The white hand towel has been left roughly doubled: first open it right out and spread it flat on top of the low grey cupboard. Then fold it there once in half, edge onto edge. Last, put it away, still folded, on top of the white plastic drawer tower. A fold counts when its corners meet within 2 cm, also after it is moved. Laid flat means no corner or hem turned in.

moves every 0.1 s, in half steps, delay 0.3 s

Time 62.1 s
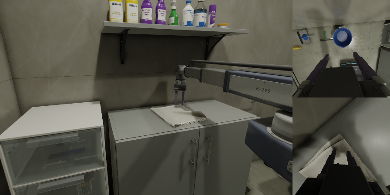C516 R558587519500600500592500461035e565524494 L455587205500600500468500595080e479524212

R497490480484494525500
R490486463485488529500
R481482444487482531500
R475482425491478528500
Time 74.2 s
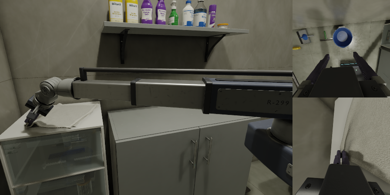C516 R377568401431567527572563527004e444526379 L455589205500600500468500595080e479526212

hold
hold
hold
hold
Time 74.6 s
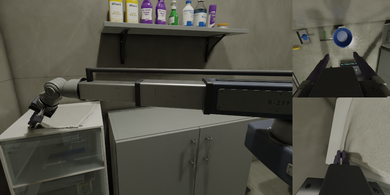C516 R379569399431567527573562529004e447526377 L455589205500600500468500595080e479526212

R502496502
hold
R502496502
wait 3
R502496500502498500522
hold
R502498500500500500500
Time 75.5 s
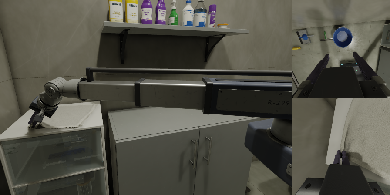C516 R380568400431567527572563529004e447526378 L455589205500600500468500595080e479526212

hold
hold
hold
R508492497503500504500
